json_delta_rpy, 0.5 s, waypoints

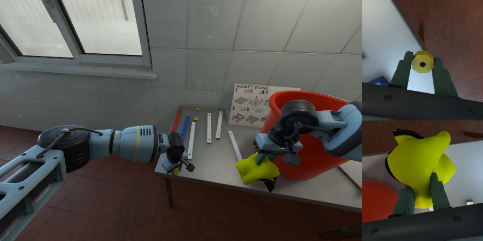R 422 -301 216, -1 0 -100, 8 100 0, 22. L 475 27 41, 0 0 -100, -60 80 0, 31. Base. Head 0 40. Camera 177 0 617, 77 0 -64, 0 -100 0

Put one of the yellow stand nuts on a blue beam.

{"right": {"position": {"x": 121.2, "y": 109.0, "z": -76.1}, "rotation": {"roll": -0.1, "pitch": -0.6, "yaw": -4.3}, "grip": 0.12}, "left": {"position": {"x": 0.1, "y": -0.2, "z": -0.1}, "rotation": {"roll": -0.1, "pitch": 0.0, "yaw": 0.0}, "grip": 0.19}, "base": {"forward": 0.0, "left": -0.1, "turn_left": 0.0}}
